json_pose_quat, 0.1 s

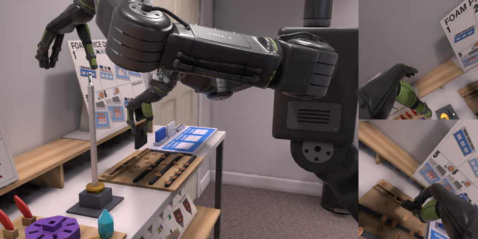R 493 -38 107, -1 0 -100, 100 -3 -1, 6, tips 15 34 125, 24 54 126, 6 56 126, -10 42 57, -22 41 52. L 563 191 324, 0 0 -100, -100 0 0, 96, tips 15 12 123, 21 -106 124, 4 -106 125, -13 -107 122, -28 -104 102. Base. Camera 45 958 395, 30 -93 -22, -95 -31 1
{"right": {"position": [0.493, -0.038, 0.107], "rotation": [0.004, -0.718, -0.696, 0.002], "gripper": 0.006, "thumb": [0.015, 0.034, 0.125], "index": [0.024, 0.054, 0.126], "middle": [0.006, 0.056, 0.126], "ring": [-0.010, 0.042, 0.057], "little": [-0.022, 0.041, 0.052]}, "left": {"position": [0.563, 0.191, 0.324], "rotation": [0.001, 0.708, -0.707, 0.000], "gripper": 0.096, "thumb": [0.015, 0.012, 0.123], "index": [0.021, -0.106, 0.124], "middle": [0.004, -0.106, 0.125], "ring": [-0.013, -0.107, 0.122], "little": [-0.028, -0.104, 0.102]}, "base": [0.000, 0.000, 0.000]}

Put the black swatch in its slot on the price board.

{"right": {"position": [0.480, -0.090, 0.110], "rotation": [0.005, -0.717, -0.697, 0.004], "gripper": 0.000, "thumb": [0.016, 0.042, 0.123], "index": [0.022, 0.049, 0.124], "middle": [0.006, 0.052, 0.124], "ring": [-0.010, 0.041, 0.058], "little": [-0.021, 0.041, 0.053]}, "left": {"rotation": [0.001, 0.708, -0.707, -0.001]}}
